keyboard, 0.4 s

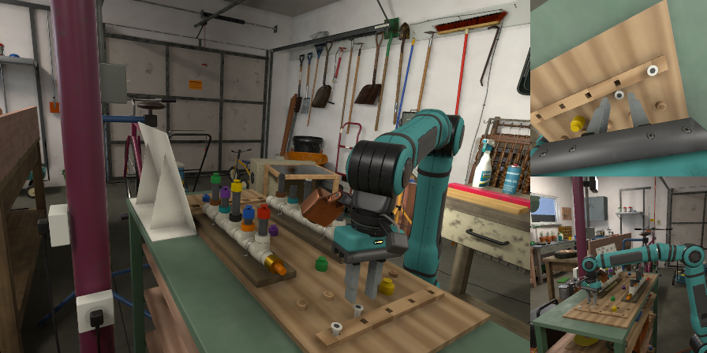R 187 310 493, 0 100 0, -94 0 -34, 32. Camera 376, 1 22 98, 100 -6 0

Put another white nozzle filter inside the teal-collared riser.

> f17
